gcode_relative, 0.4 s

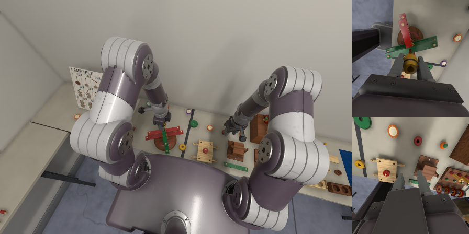R 402 -188 172, 0 0 -100, 43 -90 0, 37. L 332 173 228, 0 0 -100, 100 0 0, 36. Base. Camera 7 17 917, 49 13 -86, 25 -97 0

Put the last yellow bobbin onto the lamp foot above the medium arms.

T1 G91 G1 X0.3 Y-0.2 Z0.0
T2 G91 G1 X-0.1 Y0.1 Z-44.6 A0.0 B0.0 C0.0 S26.3
